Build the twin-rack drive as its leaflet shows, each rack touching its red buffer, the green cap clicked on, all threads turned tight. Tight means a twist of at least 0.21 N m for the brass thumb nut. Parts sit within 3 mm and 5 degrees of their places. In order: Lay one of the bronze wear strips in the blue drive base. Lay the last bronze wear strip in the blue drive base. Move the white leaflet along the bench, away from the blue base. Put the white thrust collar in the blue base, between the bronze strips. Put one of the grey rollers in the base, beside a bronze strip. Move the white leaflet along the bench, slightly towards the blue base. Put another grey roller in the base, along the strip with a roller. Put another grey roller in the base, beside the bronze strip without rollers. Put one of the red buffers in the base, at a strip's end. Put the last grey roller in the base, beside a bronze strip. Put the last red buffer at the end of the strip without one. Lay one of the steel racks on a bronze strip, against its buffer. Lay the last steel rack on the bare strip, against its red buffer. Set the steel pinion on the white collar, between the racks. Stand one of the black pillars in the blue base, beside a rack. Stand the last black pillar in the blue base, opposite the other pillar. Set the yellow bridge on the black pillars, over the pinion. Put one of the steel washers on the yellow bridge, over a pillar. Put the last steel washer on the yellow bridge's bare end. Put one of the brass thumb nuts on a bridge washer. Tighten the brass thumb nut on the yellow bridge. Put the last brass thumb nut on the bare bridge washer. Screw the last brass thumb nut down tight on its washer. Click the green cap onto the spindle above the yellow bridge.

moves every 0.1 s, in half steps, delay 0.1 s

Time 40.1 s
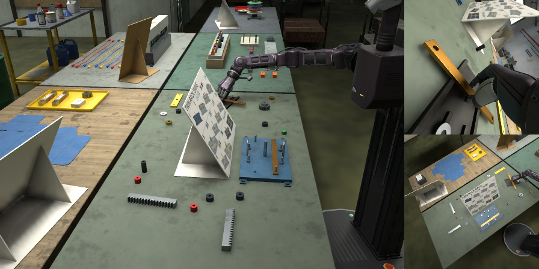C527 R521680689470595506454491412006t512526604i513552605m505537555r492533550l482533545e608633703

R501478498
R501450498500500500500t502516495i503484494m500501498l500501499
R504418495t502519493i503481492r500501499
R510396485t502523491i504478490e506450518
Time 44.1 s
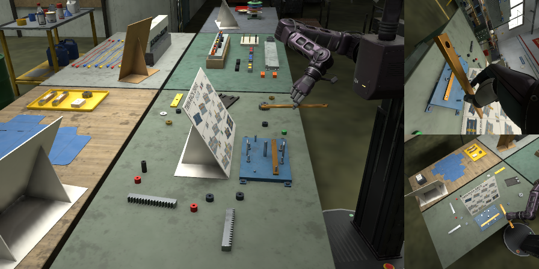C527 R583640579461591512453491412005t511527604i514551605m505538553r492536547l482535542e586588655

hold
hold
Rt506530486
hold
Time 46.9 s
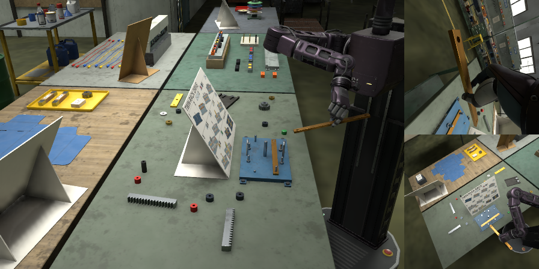C527 R606638531461591488510491401005t516527604i513552605m505538553r492536547l482535542e566584596

B503495540
B502498520
B501499513
B501497523
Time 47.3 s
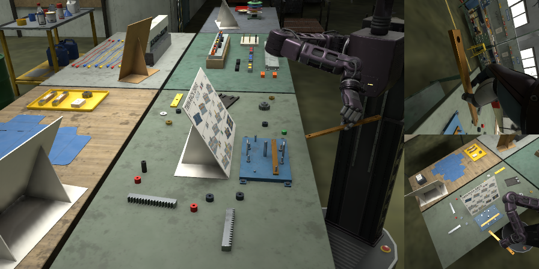C527 R611638527462591485518491402006t516526604i513551605m505538553r492536547l482535542e566584588

Rt500530486 B502494541
B503493554
B504493558
B503493552
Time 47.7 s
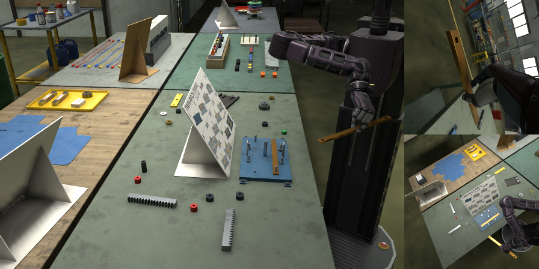C527 R622638520464591480532491406006t514526604i513551605m505538553r492536547l482535542e568584574

B502494539
B501497520
hold
hold
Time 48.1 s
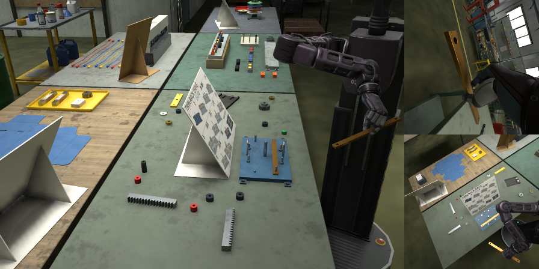C527 R627638518466591477539491408006t514526604i513551605m505538553r492536547l482535542e570584567

hold
hold
R492500507500496500500e489484514
R477502513500492500500t500530486e481480528
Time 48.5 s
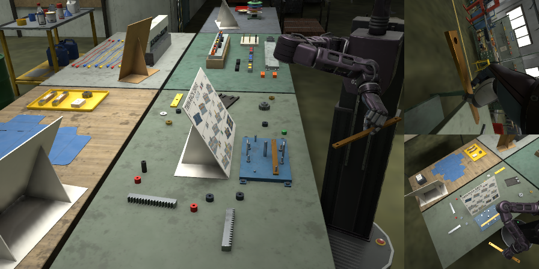C527 R627638518466591477539491408006t514526604i513551605m505538553r492536547l482535542e569584568

R450506524500482500500e452486561
R427510537500474500500e422512596
R402514547500466500500
R385518555500460500500
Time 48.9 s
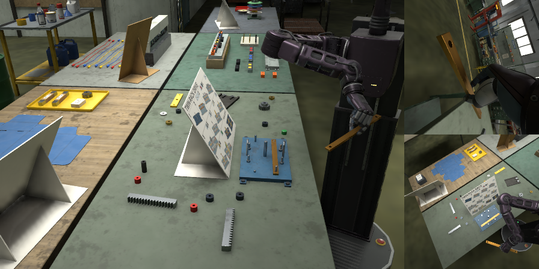C527 R613641524470591472554491416005t509527604i514551605m505538553r492536547l482535542e556584586

R379520560502458501500
R382520560502458501500t508529486e463480660
R403514548500464500500e489468614
R423508533498472499500e502466575
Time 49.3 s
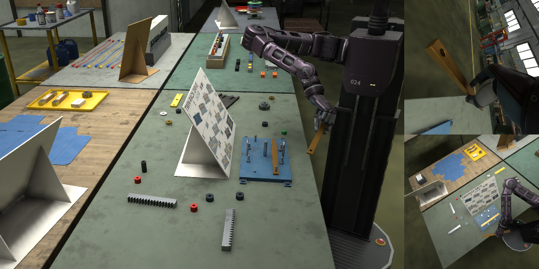C527 R592645534478591466573492432005t507527604i514551605m505538553r492536547l482535542e547585611

R433508526499478502500t510530486e501490557
R432508525499478502500e493534563
R422512535500472503500e490574571
R408514545502466501500
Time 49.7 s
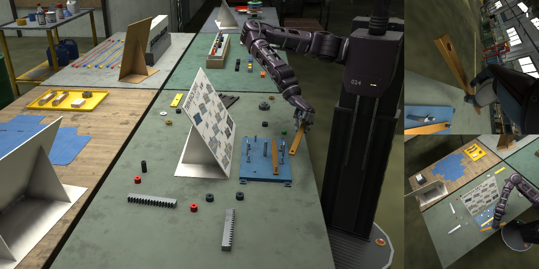C527 R576647540485591462584491447006t511526604i514551605m505538553r492536547l482535542e546588628

R396516551500462500500
R388516552500458500500
R392522550499458502500
R400528546499462502500e498512486
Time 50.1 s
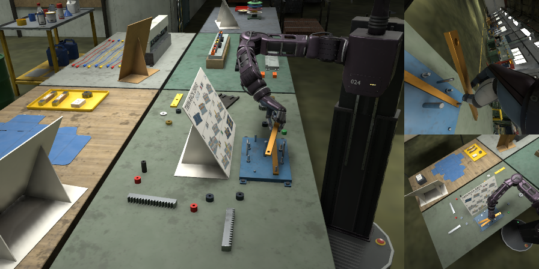C527 R554651551496591459595491471006t514525604i514551605m505538553r492536547l482535542e546597635

R424544535500472500500
R453564521502480501500
R479568511
R495554503
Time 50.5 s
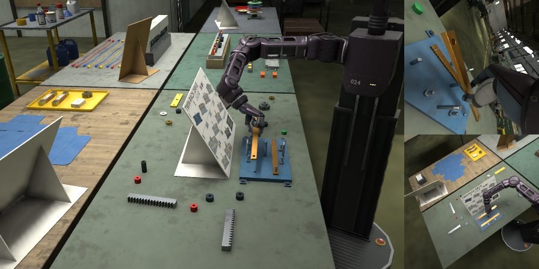C527 R543661556503591458598490485006t514525604i514550605m505538553r492536547l482535542e545600632

R500528500
R503510500
hold
R504498501
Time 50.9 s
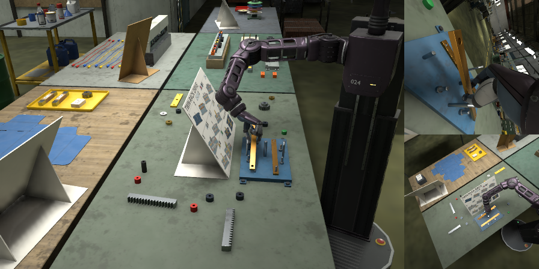C527 R542667556502591459598491485006t514525604i514550605m505538553r492536547l482535542e545603629

hold
R504498501499498502500
R504500501495498503500
R506504499489500504500
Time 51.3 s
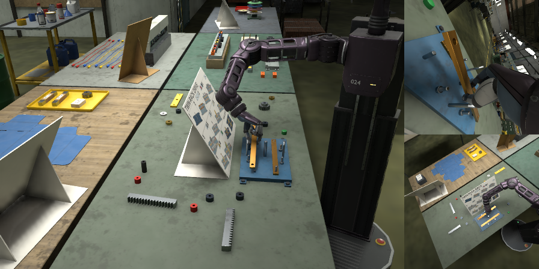C527 R542667556502591458599492486006t514525604i514551605m505538553r492536547l482535542e545603629

R507508498485500506500
R510512497482498506500
R510514497481498508500
R510512497482498506500
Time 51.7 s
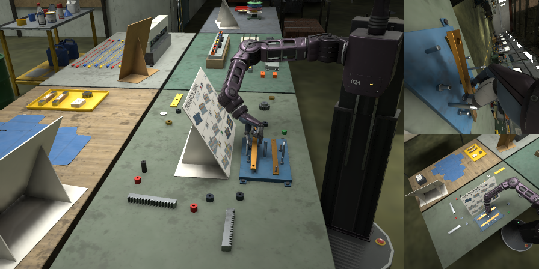C527 R543670555499586449599494487006t514525604i514550605m505538553r492536547l482535542e545604631

R508510499485498506500t502531485i505472485
R507508501488498506500
hold
R503498500
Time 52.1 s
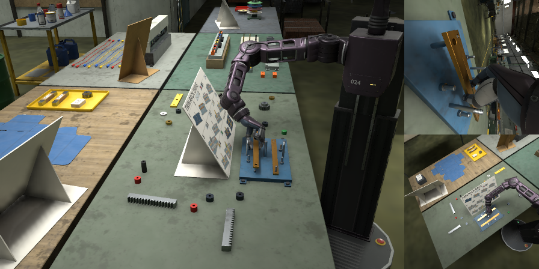C527 R544672554496580441599497489006t513526604i514551605m505538553r492536547l482535542e546606634

hold
hold
hold
hold
